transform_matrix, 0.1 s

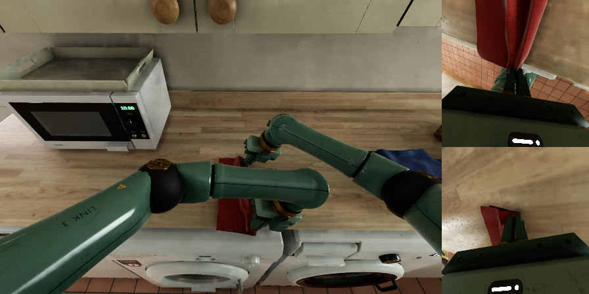R 555 -101 941, 19 36 -91, 3 -93 -36, 5. L 323 -99 941, -1 37 -93, -1 -93 -37, 4. Base. Head 0 46. Camera 120 0 1462, 70 0 -72, 0 -100 0
right matrix: 0.982 0.027 0.189 0.555 -0.045 -0.931 0.362 -0.101 0.186 -0.363 -0.913 0.941; gripper: 0.005
left matrix: 1.000 -0.008 -0.009 0.323 -0.004 -0.930 0.367 -0.099 -0.011 -0.366 -0.930 0.941; gripper: 0.004
base: 0.000 0.000 0.000
head: 0.001 0.799

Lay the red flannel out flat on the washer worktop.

right matrix: 0.981 0.028 0.190 0.555 -0.045 -0.927 0.372 -0.104 0.187 -0.373 -0.909 0.937; gripper: 0.000
left matrix: 1.000 -0.007 -0.003 0.323 -0.005 -0.929 0.369 -0.102 -0.006 -0.369 -0.929 0.937; gripper: 0.000
